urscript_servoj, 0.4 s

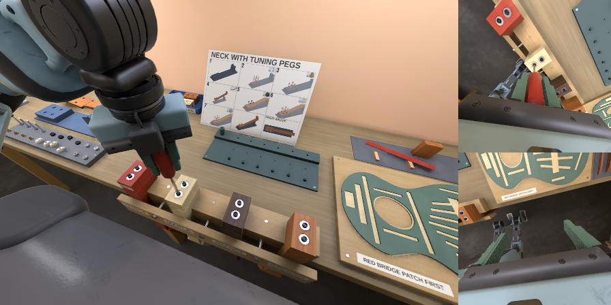R joints 39 114 23 126 131 -102 43, 291 -365 303, 0 0 -100, 0 -100 0, 110. L joints 127 50 -70 135 116 -105 -51, 320 196 212, -1 1 -100, 63 -77 -1, 26. Torso joints 407. Base. Head 20 48. Camera 187 27 450, 63 23 -74, 34 -94 0
servoj([0.6870, 1.9949, 0.3987, 2.2014, 2.2909, -1.7763, 0.7480]) # right
rq_move(0) # right
servoj([2.2229, 0.8750, -1.2217, 2.3613, 2.0232, -1.8261, -0.8887]) # left
rq_move(194) # left
set_torso([0.407])
set_base([0.000, 0.000, 0.0000])
set_head([0.3498, 0.8389])

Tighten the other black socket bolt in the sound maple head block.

servoj([0.6928, 2.0021, 0.4070, 2.1919, 2.3005, -1.7826, 0.7447]) # right
servoj([2.1420, 0.8368, -1.1116, 2.3520, 2.0142, -1.8998, -1.7317]) # left
rq_move(254) # left
set_torso([0.402])
set_base([0.000, 0.000, -0.0001])
set_head([0.3486, 0.8389])
